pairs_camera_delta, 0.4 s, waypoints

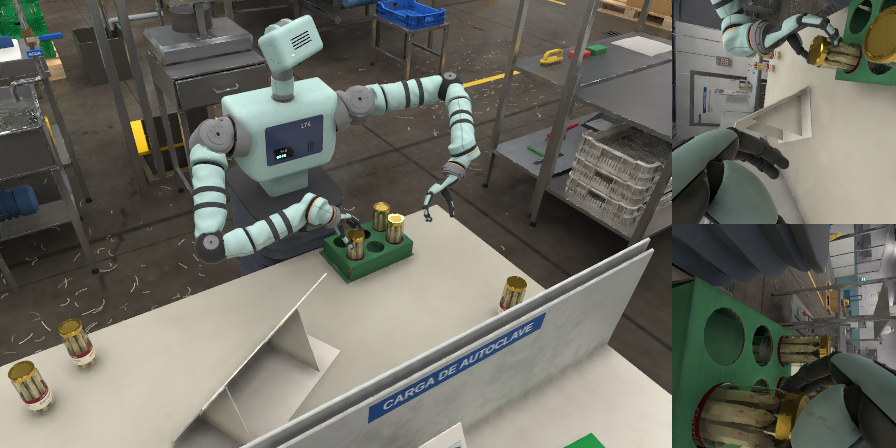R 58 46 1522, 52 79 32, 41 -56 72, 50, tips 12 7 105, 17 70 106, 5 69 105. L 296 -24 1432, 13 99 6, 93 -14 35, 64, tips 12 -1 104, 18 -78 106, 3 -78 105. Base. Camera 1088, 0 -79 -61

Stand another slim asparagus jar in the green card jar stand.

R: position x=+0 y=+2 z=+0 rotation rx=+0.0 ry=-0.1 rz=+0.1 grip=+10 thumb thumb_x=+0 thumb_y=-7 thumb_z=+0 index index_x=+0 index_y=+8 index_z=+0 middle middle_x=+1 middle_y=+7 middle_z=+0 | L: position x=+0 y=+0 z=+0 rotation rx=+0.0 ry=+0.0 rz=+0.0 grip=+1 thumb thumb_x=+0 thumb_y=+1 thumb_z=+0 index index_x=+0 index_y=+0 index_z=+0 middle middle_x=+0 middle_y=-1 middle_z=+0 | base forward=+0 left=+0 turn_left=+0.0
